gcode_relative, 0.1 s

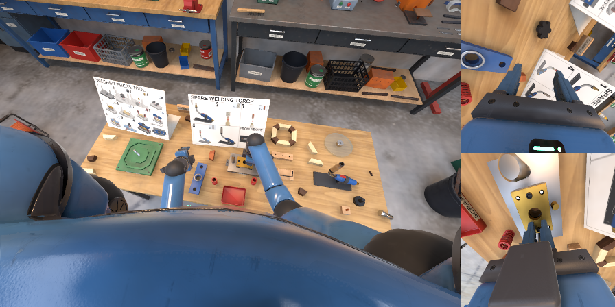R 469 -34 62, 0 0 -100, 100 -5 0, 13. L 421 282 137, 63 12 -77, 71 31 63, 65. Base. Camera 91 10 923, 43 7 -90, 17 -99 0

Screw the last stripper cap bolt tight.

T1 G91 G1 X0.3 Y-0.1 Z0.0 A0.0 B0.0 C-0.3 S0.5
